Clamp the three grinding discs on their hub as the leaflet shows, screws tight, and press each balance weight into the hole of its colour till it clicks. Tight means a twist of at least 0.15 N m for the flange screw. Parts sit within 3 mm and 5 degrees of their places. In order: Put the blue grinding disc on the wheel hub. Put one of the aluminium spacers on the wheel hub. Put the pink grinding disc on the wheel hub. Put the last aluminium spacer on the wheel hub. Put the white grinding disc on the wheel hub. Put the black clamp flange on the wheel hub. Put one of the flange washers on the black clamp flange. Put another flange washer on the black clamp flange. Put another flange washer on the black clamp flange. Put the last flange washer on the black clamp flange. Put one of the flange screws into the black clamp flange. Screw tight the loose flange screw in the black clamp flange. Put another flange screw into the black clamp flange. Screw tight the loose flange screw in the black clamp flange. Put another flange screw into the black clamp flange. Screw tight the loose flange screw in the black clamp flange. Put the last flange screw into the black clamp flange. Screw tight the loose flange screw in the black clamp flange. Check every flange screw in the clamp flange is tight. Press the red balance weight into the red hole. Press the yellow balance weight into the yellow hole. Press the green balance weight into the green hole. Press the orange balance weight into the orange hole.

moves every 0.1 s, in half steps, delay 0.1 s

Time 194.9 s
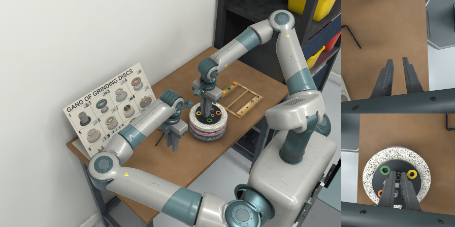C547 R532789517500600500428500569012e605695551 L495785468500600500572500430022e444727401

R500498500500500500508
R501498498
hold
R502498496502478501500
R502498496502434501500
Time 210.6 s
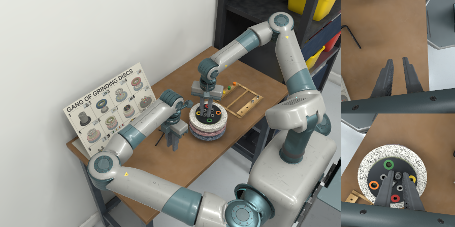C547 R532790518500600500402500518020e606699553 L495785469500600500572500430022e444727401

R501498498500360500500
R501498498500360500500
R502498496500360500500e499520506
R502500496500362500500
R501498498500362500500
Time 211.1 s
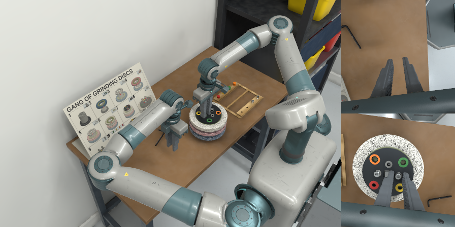C547 R532790517500600500435500424020e606704555 L495785469500600500572500430022e444727401

R501498498500362500500
R501498498500360500500e499520506
R501498498500360500500
R500498496501360498500
R500498496501362498500e497516505
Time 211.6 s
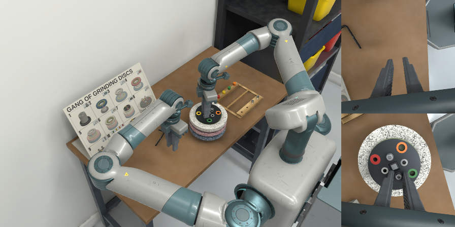C547 R532789518500600500534500406020e607708556 L495785469500600500572500430022e444727401

R499498497500362500500
R501498498500362500500
R501498498500360500500e496520504
R501498498500360500500
R501500498501360498500e496516504
